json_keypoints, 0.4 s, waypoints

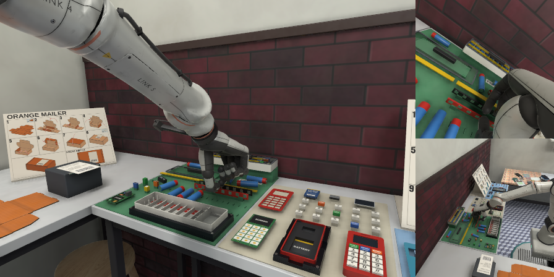R 696 75 22, 7 0 -100, 99 -7 7, 0, tips 24 52 155, 26 81 157, 9 61 105, -14 57 94, -30 56 84. Base. Camera 97 -271 309, 83 53 -20, 53 -85 -3
{"arm": {"points": [687.3, 74.8, 141.4, 686.0, 75.3, 21.0, 705.9, 73.8, 22.5], "thumb": [24.4, 52.1, 154.6], "index": [25.9, 81.1, 156.6], "middle": [9.3, 61.5, 105.4], "ring": [-14.0, 57.5, 94.0], "little": [-30.0, 55.6, 84.4]}, "base": [0.0, 0.0, 0.000]}

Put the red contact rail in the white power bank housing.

{"arm": {"points": [686.7, 74.7, 137.7, 685.4, 75.1, 17.3, 705.6, 73.7, 18.8], "thumb": [24.4, 56.1, 154.6], "index": [25.9, 77.1, 156.6], "middle": [9.0, 61.5, 106.0], "ring": [-14.1, 57.8, 94.0], "little": [-29.6, 55.5, 84.5]}}
